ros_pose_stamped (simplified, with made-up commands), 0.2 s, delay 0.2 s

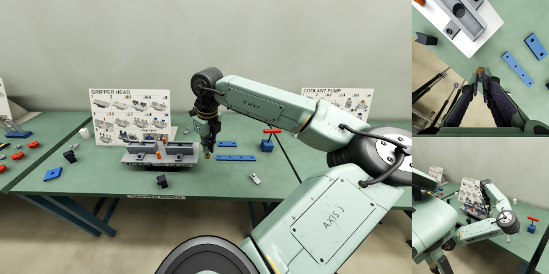R 609 6 163, 0 0 -100, 71 -71 0, 9. Base. Head 1 41. Camera 240 2 539, 76 2 -65, 2 -100 0
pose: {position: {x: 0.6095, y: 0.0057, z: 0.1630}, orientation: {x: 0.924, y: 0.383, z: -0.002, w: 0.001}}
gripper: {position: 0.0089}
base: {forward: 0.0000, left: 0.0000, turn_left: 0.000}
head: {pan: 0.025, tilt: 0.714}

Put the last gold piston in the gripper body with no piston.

pose: {position: {x: 0.6512, y: 0.0900, z: 0.1880}, orientation: {x: 0.924, y: 0.383, z: 0.001, w: 0.001}}
gripper: {position: 0.0001}
base: {forward: 0.0002, left: 0.0002, turn_left: 0.000}
